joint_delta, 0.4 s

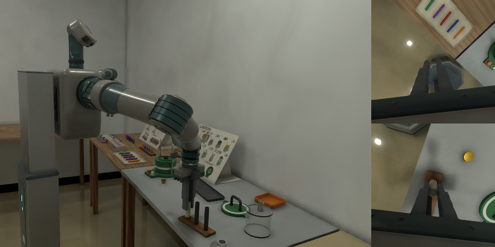R joints 59 88 -91 129 -113 66 -50, 345 -470 827, 0 0 -100, 99 10 0, 21. L joints 107 84 -94 131 100 -99 -90, 392 435 1077, 0 0 -100, 67 -74 0, 16. Torso joints 745. Base. Camera -354 -1345 1348, 60 78 -16, 80 -60 4

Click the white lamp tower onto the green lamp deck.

R511512514511520515491479 B500500500
